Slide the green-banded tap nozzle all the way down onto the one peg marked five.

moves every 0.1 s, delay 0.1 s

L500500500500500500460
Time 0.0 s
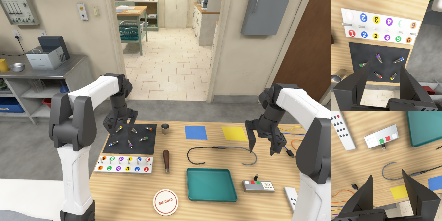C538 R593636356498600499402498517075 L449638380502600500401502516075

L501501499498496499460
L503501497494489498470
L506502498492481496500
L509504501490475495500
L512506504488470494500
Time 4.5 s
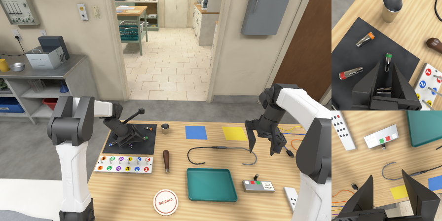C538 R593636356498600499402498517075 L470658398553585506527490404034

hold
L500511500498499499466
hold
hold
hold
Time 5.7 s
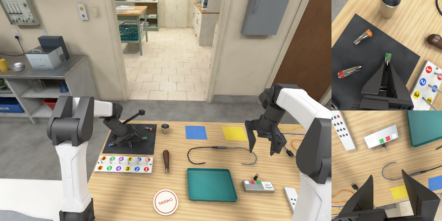C538 R593636356498600499402498517075 L469657396548587505523493403013

L489464489515519522500
L485476483513519523500
L482485477510519524500
L481487475510519524500
L480486475511519524500
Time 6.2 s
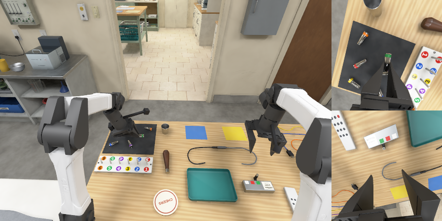C538 R593636356498600499402498517075 L466648393529595512504511401013

L479487475511519524500
L478486478512519524500
L478486482514518524500
L478486485516518524500
L478486488517518524500
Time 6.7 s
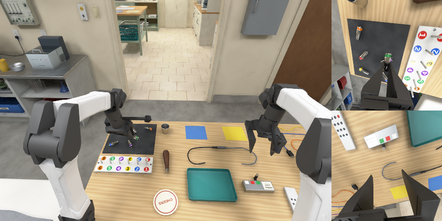C538 R593636356498600499402498517075 L461643386508597521480523405013

L479485494519518523500
L479485497521518523500
L479485497521518523500
L479486494520518524500
L479487493518517524500
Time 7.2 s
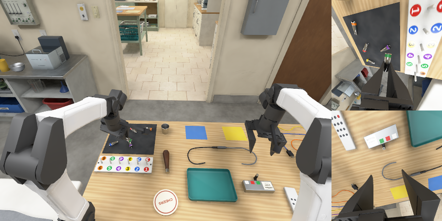C538 R593636356498600499402498517075 L455640381491592538456531416013

L479487492518517524500
L479489491517516524500
L479490490517516524500
L480490491516516525500
L480491492516516525500
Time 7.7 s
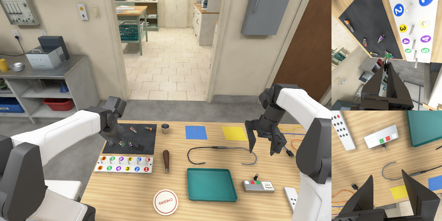C538 R593636356498600499402498517075 L449638374479581555433529431013

L481491492516516525500
L482492493517516524500
L483491493517516524500
L484491495517516524500
L486491496517516524500
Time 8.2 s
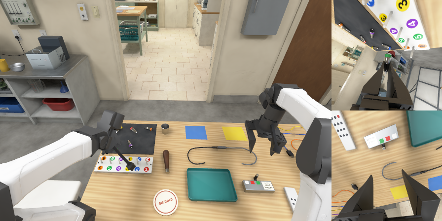C538 R593636356498600499402498517075 L444638368473566570416519450013

L487493495516515523500
L489496494514514522500
L490499494512512519500
L491501495510509515500
L493500498
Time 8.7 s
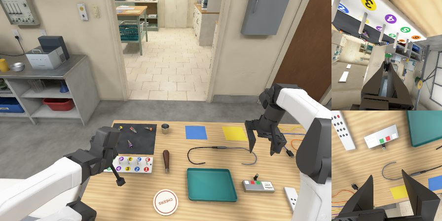C538 R593636356498600499402498517075 L440640364474549583405504468013

L495497501506503507500
hold
hold
L501502502503499500500
L503509502503497499500
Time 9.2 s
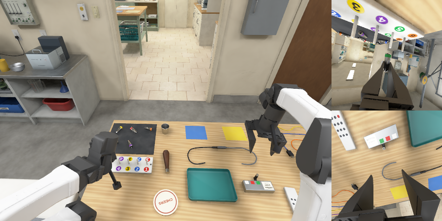C538 R593636356498600499402498517075 L439640363474545586404499472013

L503513501502497498500
L502516501
L501518501500498496500
L501519502499499495500
L503521502497500494500
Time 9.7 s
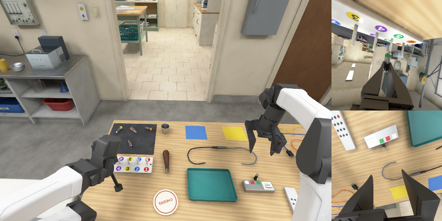C538 R593636356498600499402498517075 L439644363473545585405498470013

L505522502496501493500
L505520503496501494500
L504518504497500494500
L503517502497500495500
L503517500498500496500
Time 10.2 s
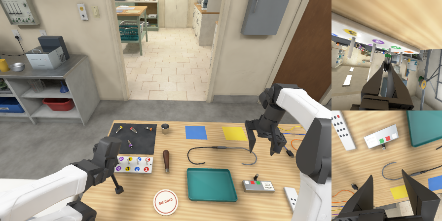C538 R593636356498600499402498517075 L439651363474552581405499470013

L503512501
L503509501
hold
hold
L503506501500500497520
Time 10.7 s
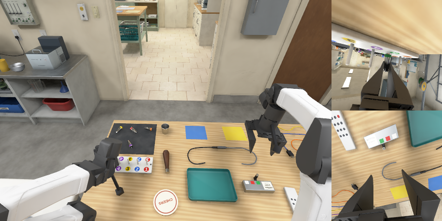C538 R593636356498600499402498517075 L439654363474553581405499470013

hold
L502506500500500497500
L502505500
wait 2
L501504493496500498500
L501504482490501500500
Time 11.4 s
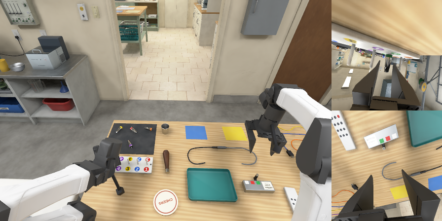C538 R593636356498600499402498517075 L439654363475553581405500470033

L501497473485501499500
L500482471483500498500
L503466476484499495500
L506458481484498493500
L506461483484498492500
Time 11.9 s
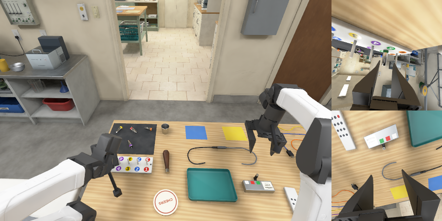C538 R593636356498600499402498517075 L439648358475562574405498470033

L505469486486498493500
L503480488488498495500
hold
hold
hold
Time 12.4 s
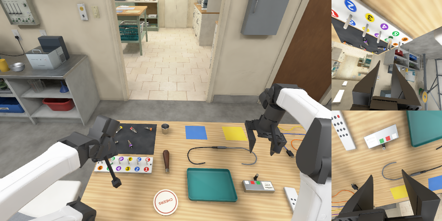C538 R593636356498600499402498517075 L441637357478570568405501469033

hold
hold
hold
hold
hold
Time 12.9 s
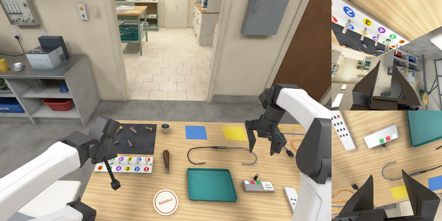C538 R593636356498600499402498517075 L441638355478572566405500469033

hold
hold
hold
hold
hold
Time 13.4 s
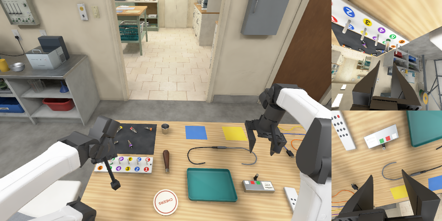C538 R593636356498600499402498517075 L441638355478572566405500469033

done
